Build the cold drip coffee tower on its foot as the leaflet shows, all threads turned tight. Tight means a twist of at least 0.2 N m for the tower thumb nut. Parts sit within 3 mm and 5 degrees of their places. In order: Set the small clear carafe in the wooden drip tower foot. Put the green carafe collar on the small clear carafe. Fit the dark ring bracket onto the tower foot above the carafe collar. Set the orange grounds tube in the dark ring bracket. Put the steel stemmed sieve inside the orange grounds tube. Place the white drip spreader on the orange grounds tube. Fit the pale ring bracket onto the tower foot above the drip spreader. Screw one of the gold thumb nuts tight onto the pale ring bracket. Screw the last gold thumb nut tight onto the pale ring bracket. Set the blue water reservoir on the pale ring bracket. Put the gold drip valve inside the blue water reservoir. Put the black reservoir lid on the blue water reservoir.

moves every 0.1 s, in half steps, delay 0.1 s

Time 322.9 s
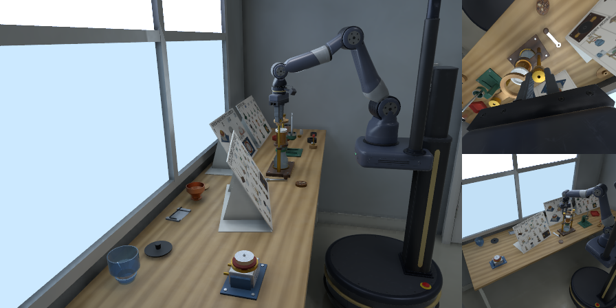C519 R554597644499600500426499433024e633506647

R503500500499610499500
R503500500500610500500
R503500500500612500500
R503500500500612500500
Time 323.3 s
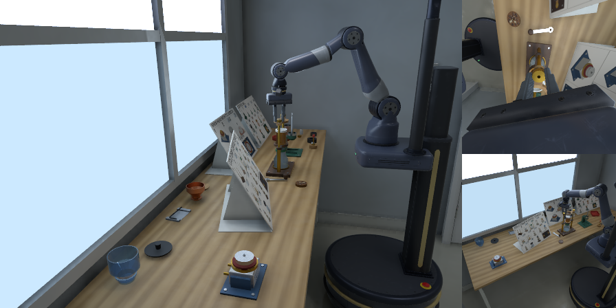C519 R554597644499600499400499498024e633506647

R503500500500612500500
R503500500499610501500
R503500500499608501500
R503500500499590499500
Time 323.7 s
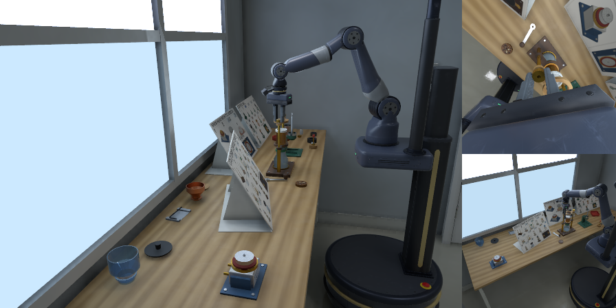C519 R555597644499600499440500580024e633506647

R503500500499566499500
R501500501500538500500
hold
hold
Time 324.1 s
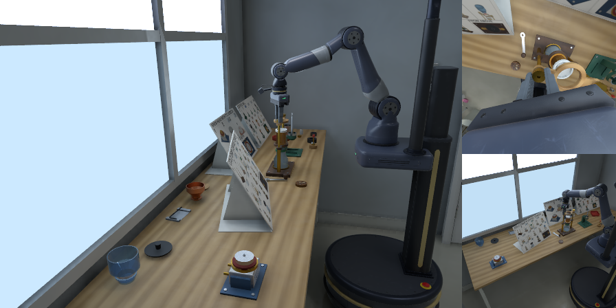C519 R555597644499600499477500597024e633506647

hold
R501500501500500500513
hold
hold
